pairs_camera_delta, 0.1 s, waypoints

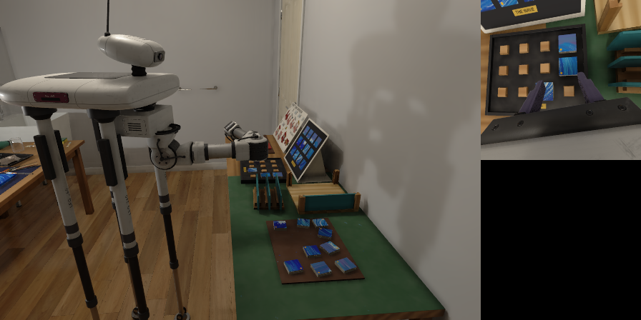R 83 1 1608, 57 71 41, 18 37 -91, 61. Base. Camera 725, -2 -93 -38

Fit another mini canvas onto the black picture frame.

position x=+15 y=+1 z=-82 rotation rx=-1.5 ry=-11.5 rz=-0.2 grip=+4 | base forward=+1 left=+0 turn_left=+0.0
